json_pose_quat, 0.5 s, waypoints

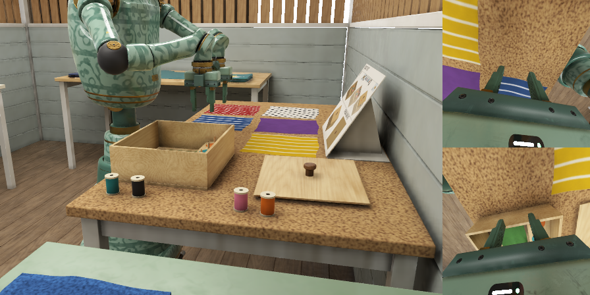R 417 -236 943, 1 -1 -100, 100 1 1, 50. L 417 -58 942, 0 0 -100, -100 0 0, 50. Base. Camera 795 -1498 1202, -23 93 -29, 97 24 0
{"right": {"position": [0.417, -0.236, 0.943], "rotation": [0.005, 0.704, 0.710, 0.001], "gripper": 0.050}, "left": {"position": [0.417, -0.058, 0.942], "rotation": [0.001, -0.709, 0.705, -0.001], "gripper": 0.050}, "base": [0.000, 0.000, 0.000]}

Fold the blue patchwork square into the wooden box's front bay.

{"right": {"position": [0.416, -0.234, 0.942], "rotation": [0.004, 0.704, 0.710, 0.002]}, "left": {"position": [0.416, -0.056, 0.941], "rotation": [0.003, -0.709, 0.705, 0.001]}, "base": [0.000, 0.015, 0.000]}
